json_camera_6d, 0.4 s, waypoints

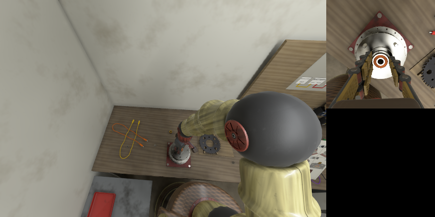R 110 253 834, 0 57 82, 75 -54 38, 35. Base. Camera 973, 0 -57 -82
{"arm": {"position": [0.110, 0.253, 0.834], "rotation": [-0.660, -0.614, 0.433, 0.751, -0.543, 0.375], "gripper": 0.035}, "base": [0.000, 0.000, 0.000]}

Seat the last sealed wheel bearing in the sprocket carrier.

{"arm": {"position": [0.111, 0.253, 0.835], "rotation": [-0.660, -0.614, 0.434, 0.751, -0.542, 0.376], "gripper": 0.045}, "base": [0.000, 0.000, 0.000]}
